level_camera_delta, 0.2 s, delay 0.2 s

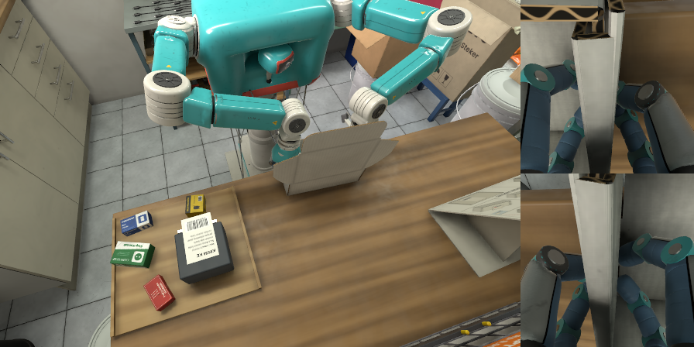R 45 662 403, -9 98 -18, 85 -2 -53, 12, tips 0 -7 118, 18 0 117, 0 18 117, -8 0 118. L 266 673 458, 4 99 -13, 52 9 85, 11, tips 0 5 123, 19 0 118, 0 -19 120, -5 0 122. Base. Camera 1488, -3 85 53, 100 4 0

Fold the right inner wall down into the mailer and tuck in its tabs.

R504500501501499494488t500512493i491500497m500488496r519500488 L499507501501500500489t500474479i478500487m500526483r534500468 B500500500
